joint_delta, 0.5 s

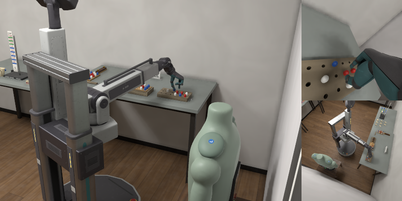R joints 0 98 129 -15 -65 27, 758 -33 854, 0 1 -100, 91 -42 0, 11, tips 15 26 121, 15 68 123, 6 36 87, -9 31 79, -18 32 70. Torso joints 465. Base. Camera -931 -1347 1673, 67 62 -40, 69 -73 2

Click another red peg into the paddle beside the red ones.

R503473497495528506500t500500500i499499500m500500500r500500499l500500501 B500500500
